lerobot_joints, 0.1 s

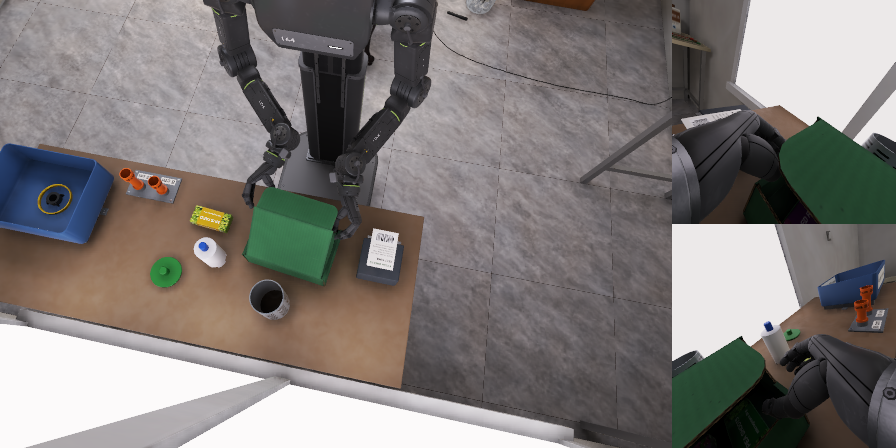R joints -10 13 -41 104 -63 -64 153, 437 -97 882, 82 32 -48, 36 -93 0, 50, tips 13 9 105, 18 71 105, 4 71 105, -10 71 102, -23 73 92. L joints -11 11 -25 103 -51 -39 137, 489 132 883, 75 -46 -47, -53 -85 0, 0, tips 12 -32 104, 17 -44 104, 3 -43 104, -10 -44 101, -23 -42 92. Torso joints 836. Base. Camera 815 193 1935, -32 -6 -94, -20 98 1
{"right_j1.pos": -10.2, "right_j2.pos": 13.2, "right_j3.pos": -41.4, "right_j4.pos": 104.5, "right_j5.pos": -63.0, "right_j6.pos": -63.6, "right_j7.pos": 152.5, "right_grip.pos": 61, "right_thumb_x.pos": 12.7, "right_thumb_y.pos": 8.7, "right_thumb_z.pos": 104.7, "right_index_x.pos": 17.8, "right_index_y.pos": 71.1, "right_index_z.pos": 105.5, "right_middle_x.pos": 3.6, "right_middle_y.pos": 70.5, "right_middle_z.pos": 105.1, "right_ring_x.pos": -10.2, "right_ring_y.pos": 70.9, "right_ring_z.pos": 102.3, "right_little_x.pos": -23.1, "right_little_y.pos": 73.3, "right_little_z.pos": 92.1, "left_j1.pos": -10.9, "left_j2.pos": 11.5, "left_j3.pos": -24.5, "left_j4.pos": 102.9, "left_j5.pos": -51.3, "left_j6.pos": -39.4, "left_j7.pos": 136.6, "left_grip.pos": 0, "left_thumb_x.pos": 11.9, "left_thumb_y.pos": -32.0, "left_thumb_z.pos": 103.7, "left_index_x.pos": 16.9, "left_index_y.pos": -44.0, "left_index_z.pos": 104.5, "left_middle_x.pos": 3.3, "left_middle_y.pos": -43.0, "left_middle_z.pos": 104.1, "left_ring_x.pos": -9.6, "left_ring_y.pos": -43.7, "left_ring_z.pos": 100.7, "left_little_x.pos": -22.6, "left_little_y.pos": -42.1, "left_little_z.pos": 91.6, "t1.pos": 836.2, "forward.pos": 0.0, "left.pos": 0.0, "turn_left.pos": 0.0}

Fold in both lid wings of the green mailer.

{"right_j1.pos": -13.5, "right_j2.pos": 25.0, "right_j3.pos": -40.2, "right_j4.pos": 114.4, "right_j5.pos": -54.1, "right_j6.pos": -60.2, "right_j7.pos": 145.4, "right_grip.pos": 85, "right_thumb_x.pos": 12.7, "right_thumb_y.pos": -1.0, "right_thumb_z.pos": 104.9, "right_index_x.pos": 17.7, "right_index_y.pos": 79.9, "right_index_z.pos": 105.2, "right_middle_x.pos": 3.6, "right_middle_y.pos": 80.0, "right_middle_z.pos": 105.4, "right_ring_x.pos": -10.2, "right_ring_y.pos": 80.5, "right_ring_z.pos": 102.1, "right_little_x.pos": -23.0, "right_little_y.pos": 80.6, "right_little_z.pos": 89.5, "left_j1.pos": -10.7, "left_j2.pos": 11.7, "left_j3.pos": -24.7, "left_j4.pos": 102.8, "left_j5.pos": -50.6, "left_j6.pos": -39.4, "left_j7.pos": 136.2, "left_grip.pos": 0, "left_thumb_x.pos": 14.9, "left_thumb_y.pos": -55.8, "left_thumb_z.pos": 91.9, "left_index_x.pos": 16.2, "left_index_y.pos": -26.8, "left_index_z.pos": 96.3, "left_middle_x.pos": 3.8, "left_middle_y.pos": -37.8, "left_middle_z.pos": 101.4, "left_ring_x.pos": -10.0, "left_ring_y.pos": -44.1, "left_ring_z.pos": 100.6, "left_little_x.pos": -22.7, "left_little_y.pos": -42.4, "left_little_z.pos": 91.6, "t1.pos": 835.9, "forward.pos": 0.0, "left.pos": 0.0, "turn_left.pos": 0.0}
